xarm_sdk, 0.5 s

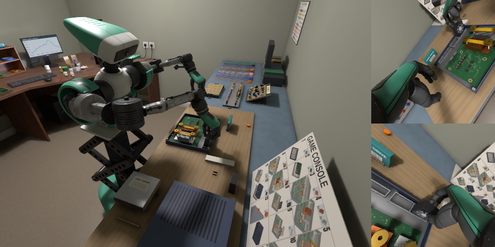R 556 19 86, -14 -5 -99, 99 -3 -14, 20, tips 15 30 124, 24 64 125, 7 65 125, -10 43 56, -22 41 51. L 399 321 163, 1 0 -100, -91 42 0, 32, tips 15 -23 124, 24 -70 125, 6 -70 125, -10 -40 66, -21 -39 60. Base. Camera 698 -702 644, -29 78 -55, 94 34 -1
right.set_servo_cartesian([556.3, 18.6, 86.4, -171.8, 3.1, 88.7])
right.set_gripper_position(177)
right.move_thumb(14.5, 29.6, 124.4)
right.move_index(24.0, 64.4, 124.8)
right.move_middle(6.9, 64.9, 125.2)
right.move_ring(-10.1, 42.8, 55.6)
right.move_little(-21.9, 41.4, 50.6)
left.set_servo_cartesian([398.8, 320.6, 163.0, -179.8, 0.4, -114.8])
left.set_gripper_position(284)
left.move_thumb(15.4, -23.3, 124.3)
left.move_index(23.8, -70.4, 125.4)
left.move_middle(6.4, -70.2, 125.4)
left.move_ring(-9.7, -40.0, 66.0)
left.move_little(-21.5, -39.1, 59.8)
base.move(0.0, 0.0, 0.0)

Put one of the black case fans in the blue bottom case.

right.set_servo_cartesian([553.7, 22.9, 80.4, -175.0, 7.3, 88.7])
right.set_gripper_position(43)
right.move_thumb(16.5, 46.4, 120.0)
right.move_index(22.6, 56.7, 122.5)
right.move_middle(5.9, 57.3, 122.4)
right.move_ring(-10.2, 43.0, 55.4)
right.move_little(-21.4, 41.4, 50.6)
left.set_servo_cartesian([399.0, 320.6, 162.9, -179.8, 0.4, -114.8])
left.set_gripper_position(285)
left.move_thumb(15.8, -23.3, 124.3)
left.move_index(24.0, -71.1, 125.6)
left.move_ring(-9.7, -39.9, 66.0)
left.move_little(-21.3, -39.2, 59.1)
